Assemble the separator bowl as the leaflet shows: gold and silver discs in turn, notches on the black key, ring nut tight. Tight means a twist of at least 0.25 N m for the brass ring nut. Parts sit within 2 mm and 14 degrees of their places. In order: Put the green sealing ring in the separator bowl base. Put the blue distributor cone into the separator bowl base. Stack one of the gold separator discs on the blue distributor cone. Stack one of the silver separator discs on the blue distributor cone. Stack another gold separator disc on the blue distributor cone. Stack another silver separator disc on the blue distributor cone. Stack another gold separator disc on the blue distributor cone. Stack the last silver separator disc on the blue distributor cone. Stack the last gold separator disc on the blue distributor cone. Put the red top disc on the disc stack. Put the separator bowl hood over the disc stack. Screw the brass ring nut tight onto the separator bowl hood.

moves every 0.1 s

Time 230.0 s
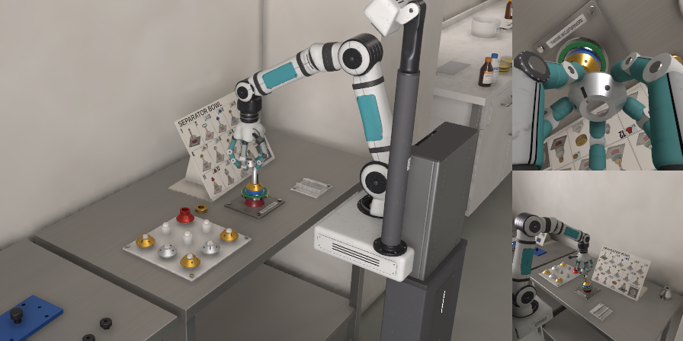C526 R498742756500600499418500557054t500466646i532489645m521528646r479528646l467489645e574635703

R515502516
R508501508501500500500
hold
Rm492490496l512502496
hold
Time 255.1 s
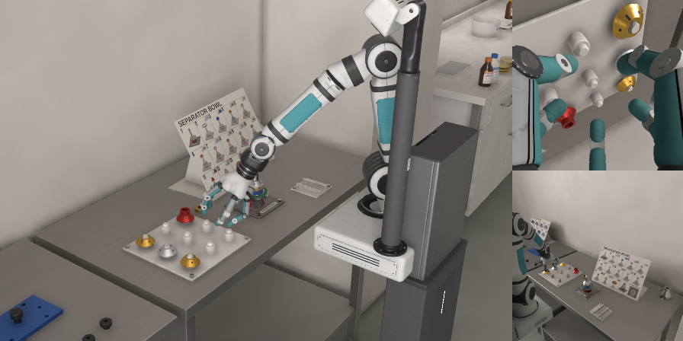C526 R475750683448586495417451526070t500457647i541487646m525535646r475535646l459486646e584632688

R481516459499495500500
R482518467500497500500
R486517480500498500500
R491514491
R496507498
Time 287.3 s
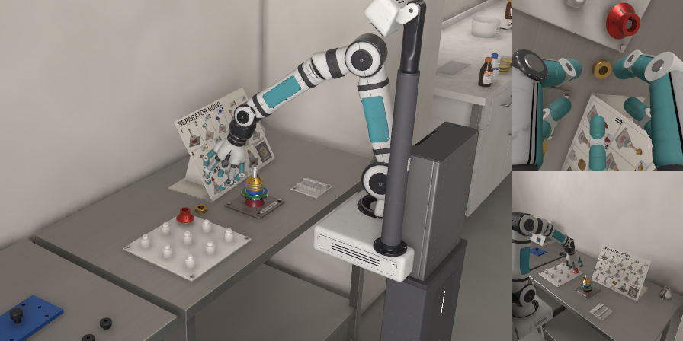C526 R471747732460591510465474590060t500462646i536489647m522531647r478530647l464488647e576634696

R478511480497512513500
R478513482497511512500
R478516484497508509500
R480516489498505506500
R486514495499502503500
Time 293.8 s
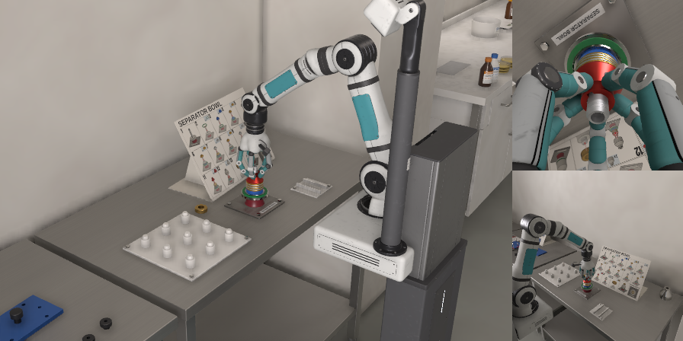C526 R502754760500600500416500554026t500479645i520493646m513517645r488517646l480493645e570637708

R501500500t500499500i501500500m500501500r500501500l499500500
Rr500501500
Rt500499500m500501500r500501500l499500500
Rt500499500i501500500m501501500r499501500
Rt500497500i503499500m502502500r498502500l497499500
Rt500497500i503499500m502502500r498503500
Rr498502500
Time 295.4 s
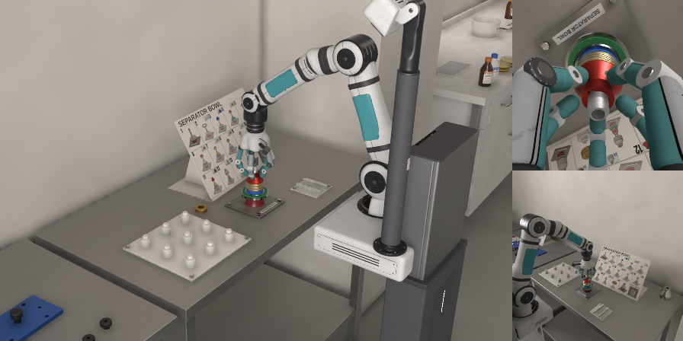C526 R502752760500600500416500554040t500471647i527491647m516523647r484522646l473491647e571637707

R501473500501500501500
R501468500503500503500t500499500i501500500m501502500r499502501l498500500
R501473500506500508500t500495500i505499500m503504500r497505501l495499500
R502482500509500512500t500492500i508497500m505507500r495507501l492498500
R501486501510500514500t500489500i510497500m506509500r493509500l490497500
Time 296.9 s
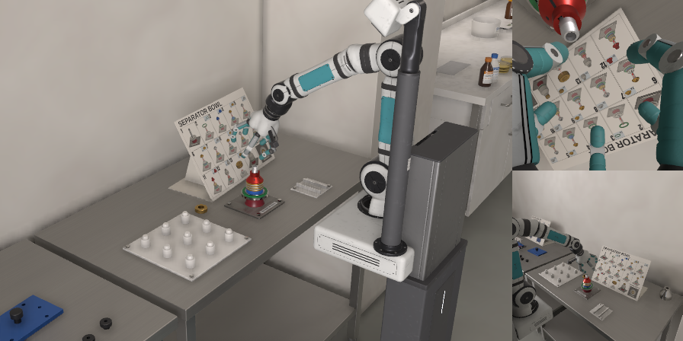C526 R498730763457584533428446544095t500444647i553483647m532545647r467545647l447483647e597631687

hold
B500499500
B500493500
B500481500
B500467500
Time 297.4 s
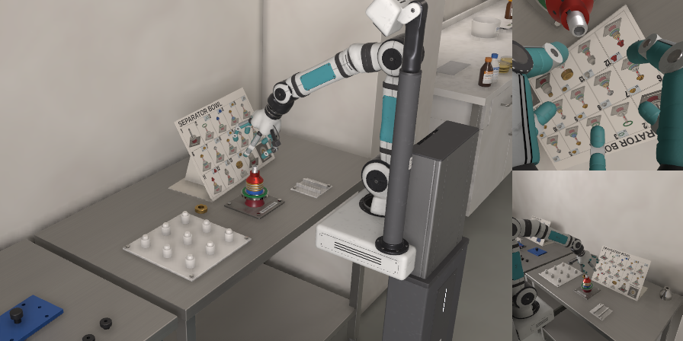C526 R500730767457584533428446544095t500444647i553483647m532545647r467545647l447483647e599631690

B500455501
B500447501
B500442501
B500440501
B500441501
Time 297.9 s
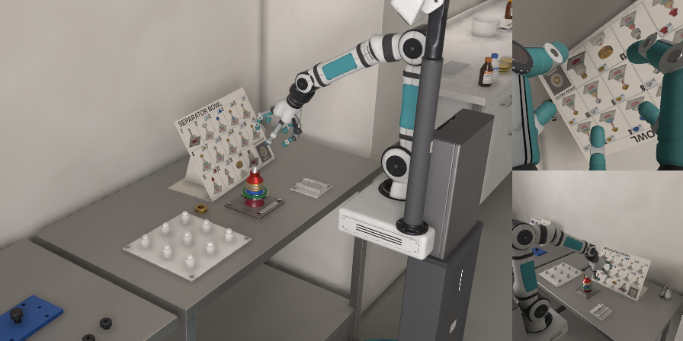C526 R517730790457584533428446544095t500444647i553483647m532545647r467545647l447483647e616631714

B501446501
B501455500
B500466500
B500478500
B500491500
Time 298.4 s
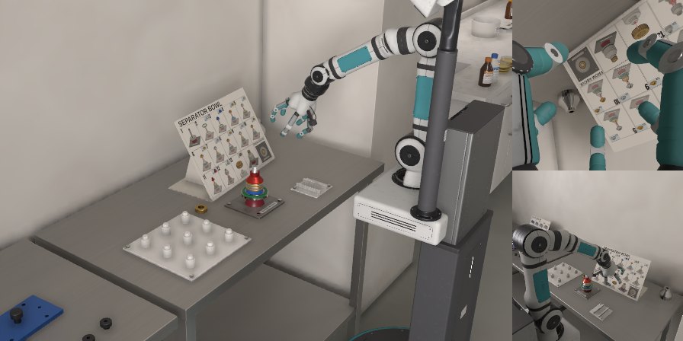C526 R531730808457584532428446544095t500444647i553483647m532545647r467545647l447483647e630631732

hold
hold
R499501507 B500499500
R498502518
R495502530501499500500
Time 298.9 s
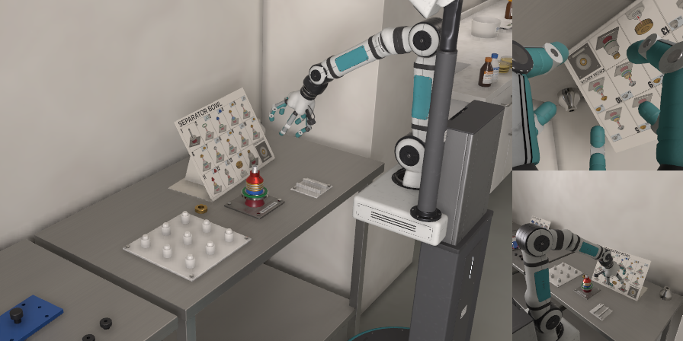C526 R530730813457584533428446544095t500444647i553483647m532545647r467545647l447483647e628631734

R493501537502499499500
R492499544504498498500
R492497549505498498500
R494496551506498498500
R495496551506497498500
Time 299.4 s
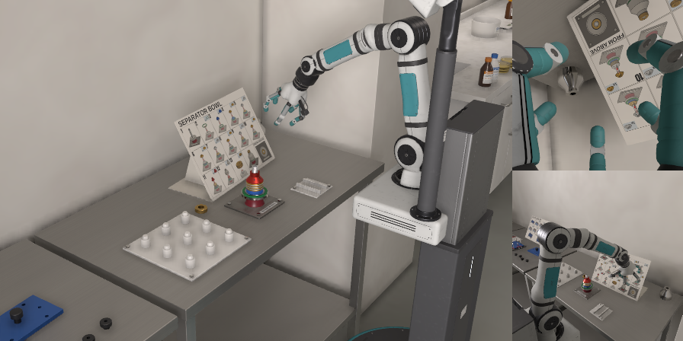C526 R525730839459583537424446536095t500444647i553483647m532545647r467545647l447483647e615633747

R495495550506497498500
R495495550506498498500
R494496550506498498500
R492497550506497498500
R491500549506497498500
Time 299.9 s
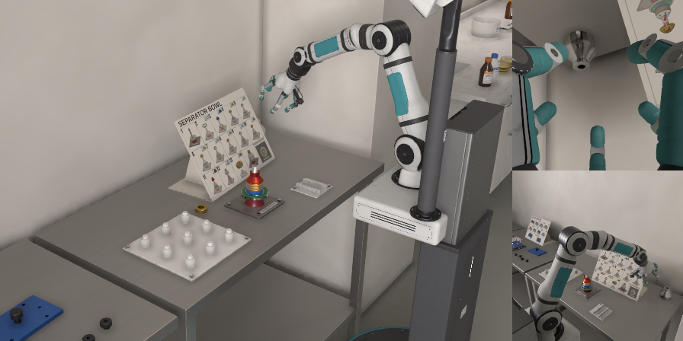C526 R521728867460581543420447527095t500444647i553483647m532545647r467545647l447483647e605640763

R489504548506498498500
R486510546506498498500
R483516543506497498500
R482524537506498498500
R483531530505498498500
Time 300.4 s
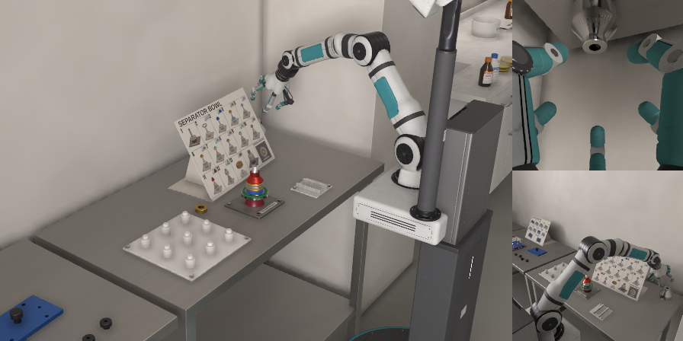C526 R512738891462579549416449518095t500444647i553483647m532545647r467545647l447483647e594654781

R487535519504499499500
R493535509
R497527502501500500500
R500518499
R501508499
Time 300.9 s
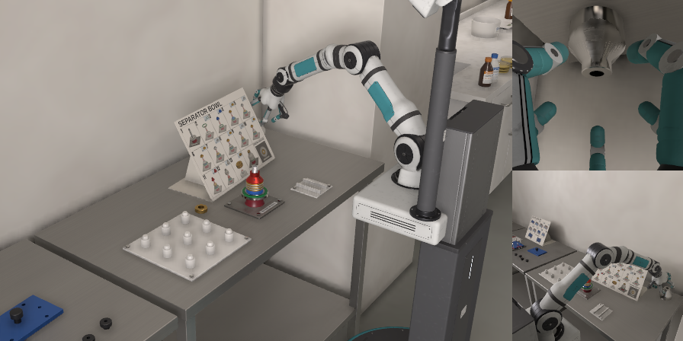C526 R509753895463578550415449516095t500444647i553483647m532545647r467545647l447483647e588663788

R501502499
hold
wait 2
R500499499
R500499498
R500499498
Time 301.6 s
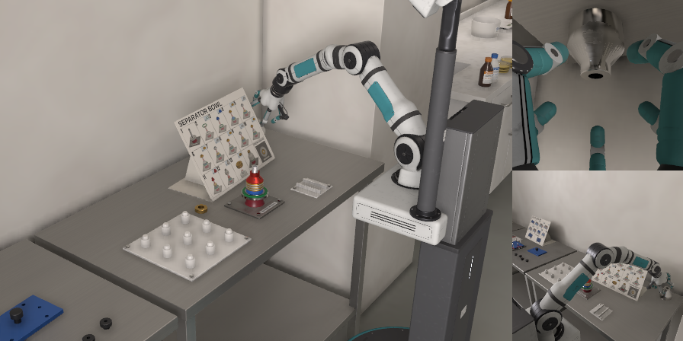C526 R509753895463578551415449516095t500444647i553483647m532545647r467545647l447483647e588663788

hold
hold
R498503504
R495509509498500498500
R491516514495500496500
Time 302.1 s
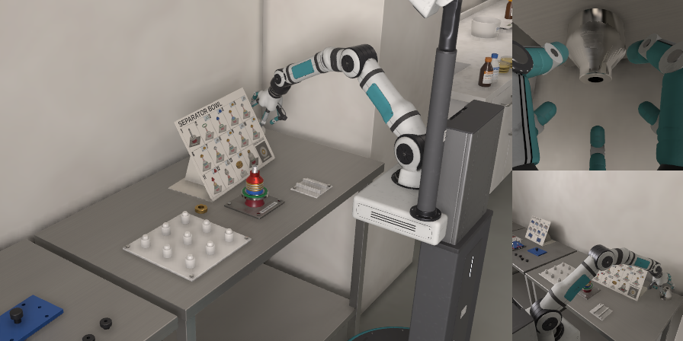C526 R507756898465580549414452517095t500444647i553483647m532545647r467545647l447483647e586666790

R489522518493500494500
R491528516491500493500
R494531511491500494500
R497526505495500496500
R500520501498500498500t500502500i498500500m499498500r501499500l502500500
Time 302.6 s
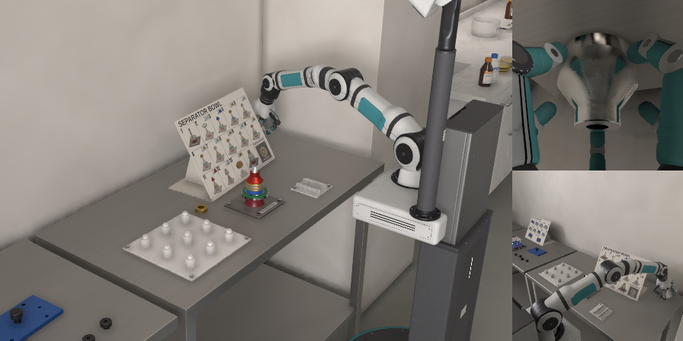C526 R503772904473589537410464523095t500444647i553483647m532545647r467545647l447483647e579690801

R501513499t500505500i495502500m497496500r503496500l505501500
R501509499t500509500i492503500m495493500r505493500l508503500
R501505499t500505500i495502500m497496500r503496500l505502500
Rt500505500i495502500m497496500r503496500l505502500
Rt500505499i494502499m496495499r504495499l506502499
Rt500515496i481506494m487483494r512483494l520506494
Rt500524492i469510488m480472488r519473488l533510488
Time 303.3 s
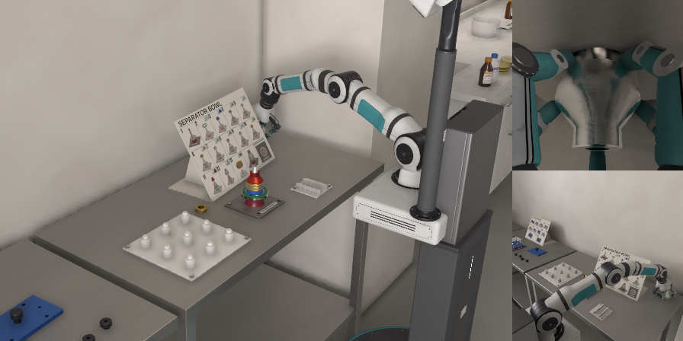C526 R503776904474589537410464523079t500453646i544486646m528539646r472538647l453485646e579693801

Rt500525492i467510487m478470486r521472486l535510487
Rt500523493i470509489m480472488r520474488l533509488
R501492500t500522493i472509490m480474489r519475489l532509489
R501482500t500521494i473509491m481475490r518476490l531508490
R500469499t500520494i474509491m481476490r517477490l530508490
R501459498m481477490
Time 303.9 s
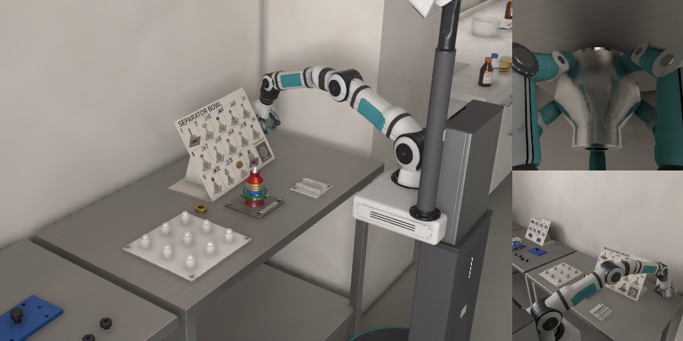C526 R503769904474589537410464523078t500453646i544486646m528538646r473537646l453486646e579690800

R502451496500498501500r517478491l529508491
R502447495500497500500i475509491
R503446493500496499500t500519494
R503446490499494499500
R504446487499493500500
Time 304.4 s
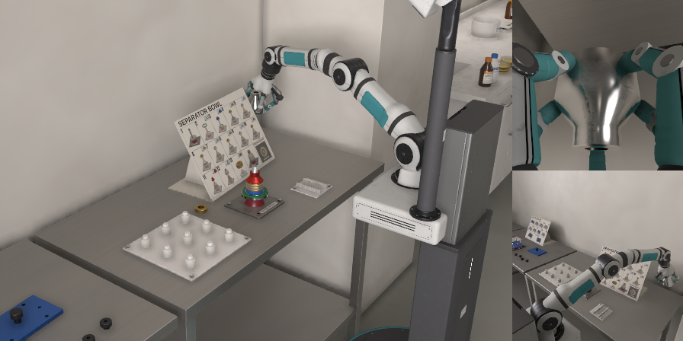C526 R504742901472590534408465517078t500453646i544486646m528538646r473537646l453485646e582679797

R505447483500493500500
R506450478500494500500
R507454473499494499500
R508459466499493499500
R509465460499493500500
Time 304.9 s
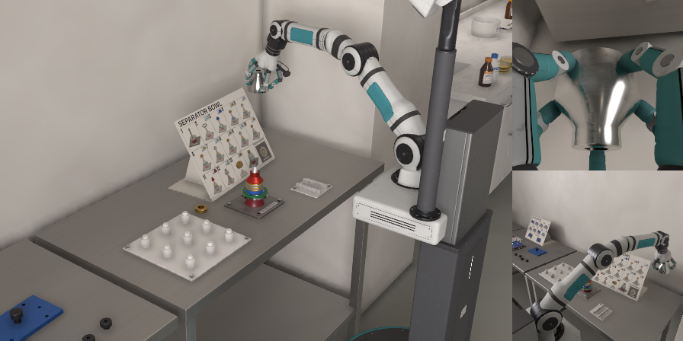C526 R507717888468590530406465505078t500453646i544486646m528538646r473537646l453485646e588662787

R511473455500493500500
R512482451500493500500
R511492449499493500500
R510499448499493499500
R509505448499493499500
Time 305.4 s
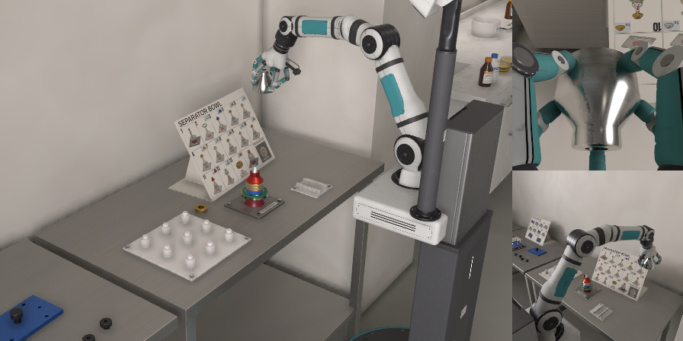C526 R511709863465590526406465494078t500453646i544486646m528538646r473537646l453485646e600643767

R507508449499493500500m481478491r517479492l529507491
R504509449500493500500
R502510449500493500500
R499509448499494500500
R497507448499494500500
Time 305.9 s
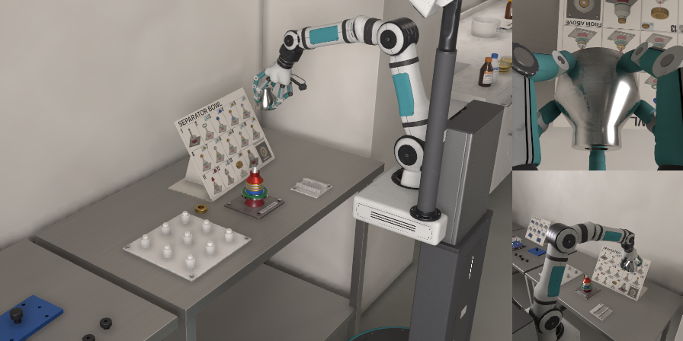C526 R513715832462590521408465481078t500453646i544486646m528539646r473537646l453485646e609635751

R495506449500493500500
R494506449500493501500
R493507449499493501500
R494507449499493501500
R494507449500493501500
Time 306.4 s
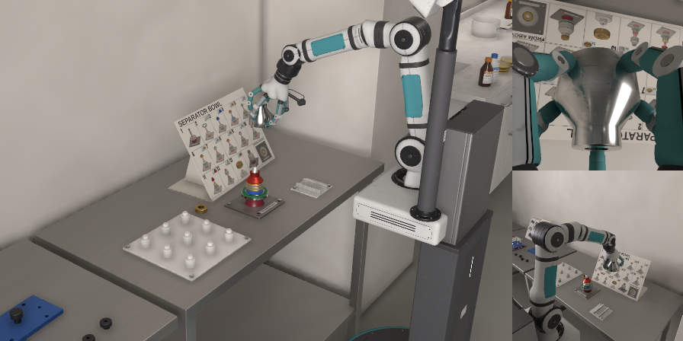C526 R508720803459590516412465469078t500453646i544486646m528539646r473537646l453485646e616632741

R495508449500493501500
R495509449500493501500
R495510450500494501500
R496511450500495501500t500519495i475508492
R497511451499496501500
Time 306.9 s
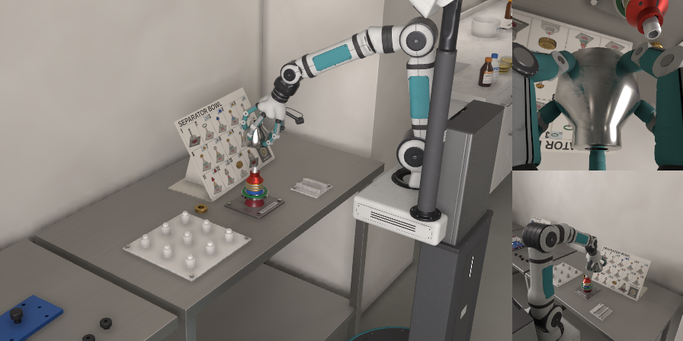C526 R504727774456589512416464459078t500453646i544486646m528539646r473537646l453485646e621632736

R498513457499497500500
R499514466
R500515481
R501513494
R502508500
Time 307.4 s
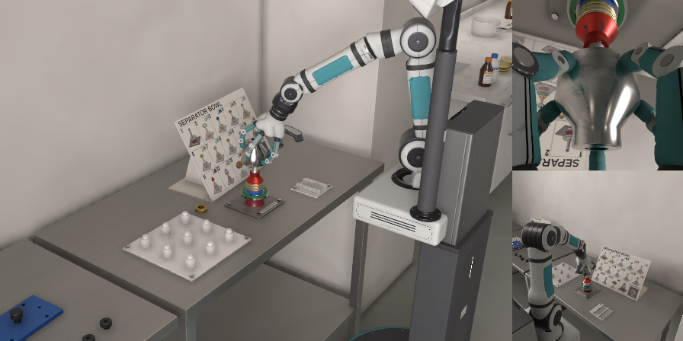C526 R503735759456589510417464457078t500453646i544486646m528539646r473537646l453485646e619632735

R502501501i476508492m481479491r517480492l528506491
hold
hold
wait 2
R502498501
hold
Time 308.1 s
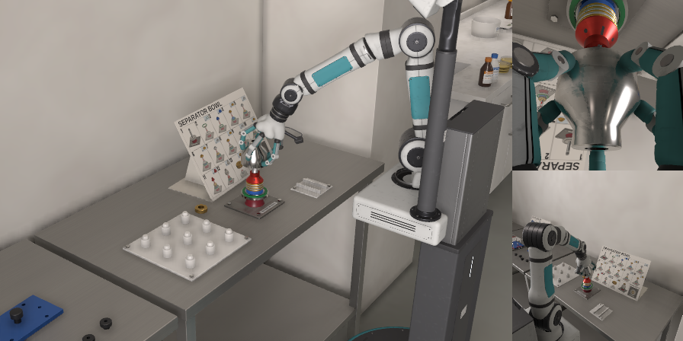C526 R503736759456589510417464457078t500453646i544486646m528539646r473537646l453485646e619632735

hold
hold
R502504501501500500500
R503512501501500499500
R503518500
R502521500
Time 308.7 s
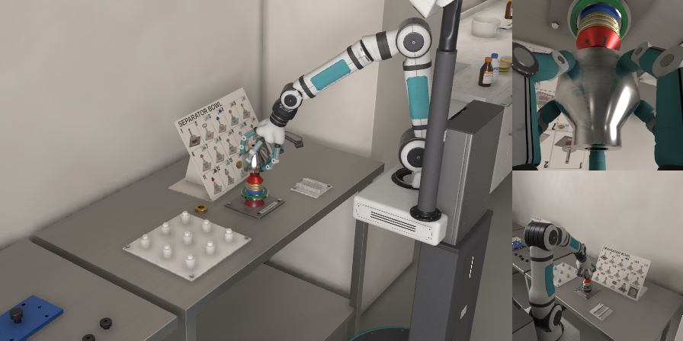C526 R503741760457590511417465457078t500453646i544486646m528539646r473537646l453485646e616632736

R502523500
R502523500
R502522500
R502520500
R502515500
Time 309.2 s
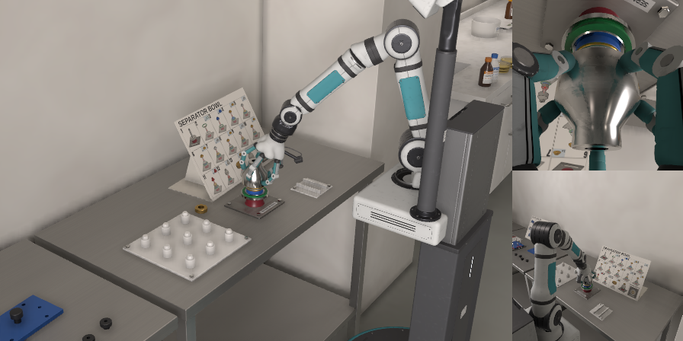C526 R503754760457590511417465457078t500453646i544486646m528539646r473537646l453485646e608634738

R502510500
R502508500
R501507501
R501507501
R501507500t500515496i482506495m485484494r513485494l522505494
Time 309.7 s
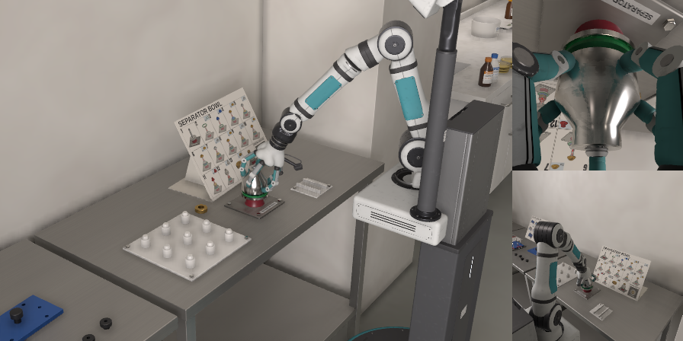C526 R503761760457590511417465457078t500453646i544486646m528539646r473537646l453485646e603635738

R501504500t500505499i494502499m495494499r505495499l508502499
Rt500499500i501500500m500501500r500500501l499500500
Rr500501500
Rm500501500r500501500
Rt500499500i501500500r500501500l500499500
Rt500497500i502499500m501502500r499502500l498499500
Rt500493500i507498500m504505500r495507500l494498500
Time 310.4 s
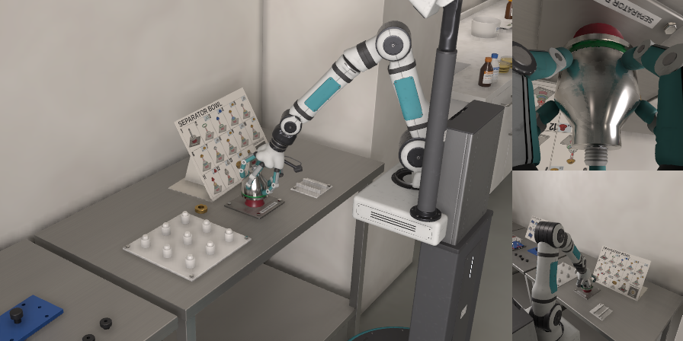C526 R503762760457589511417465457085t500449646i547485646m530541647r471539647l450484647e603635739

Rt500493500i508497500m504506500l494498500
Rt500496500i505498500m502504500r497505500l497499500
Rm501501500
Rt500501500l501500500
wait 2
R502490500t500503500i497501500m498497500r502497500l503501500
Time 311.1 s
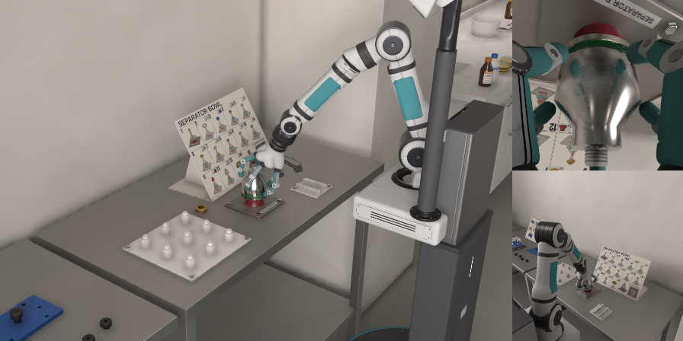C526 R503762760457590511417465457096t500444646i553483646m533545647r467545647l447482647e602635739

R502480500t500507500i493502500m496494500r504494500l506502500
R501467500t500510500i490503500m494492500r506492500l509503500
R501458500501499500500t500511500i489504500m493491500r507491500l511504500
R499457500503493500500t500511500i489504500m493490500r507490500l511504500
R496462499505488500500t500510500i490504500m493491500r506491500l511504500
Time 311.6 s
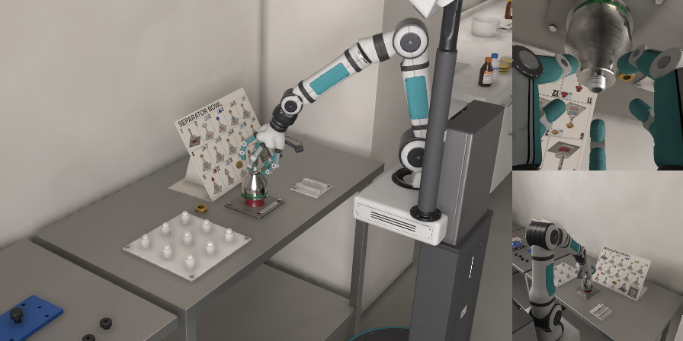C526 R503742759456589511420466450068t500459647i540487647m525534647r476534647l459487647e614632736

R492471498507485500500t500506499i492503498m495493498r505492498l508503498
R488480497508483500500t500501500i499500500m499500500r501499500l501500500
R484486496508483500500t500502500i499500500m499499500r501499500l501500500
R482490495508484500500t500504499i494502499m496495499r504495499l506502499
R481494495508484501500t500513495i482506493m489484493r512484493l518506493
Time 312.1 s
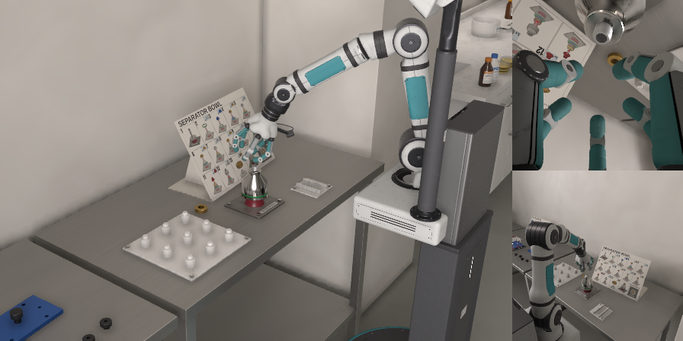C526 R494733757453588510440477423053t500465646i533489646m520528646r480527646l467489646e614632736

R481497494508483501500t500500501i499500500m500499500r500500501l501500500
R481499494508483501500t500497502m503504502r497504502l496499502
R481502494508484501500
R481505494508484501500i505498502
R482507494509484501500
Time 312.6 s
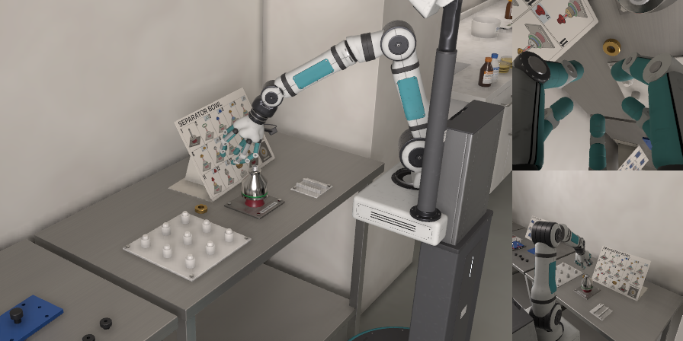C526 R483734754450586508465488407055t500464647i533489646m521528647r480528647l466489646e605634737

R484510494509484501500
R486512494509484501500
R488514495509484501500
R489515495509484501500
R491517495509484501500
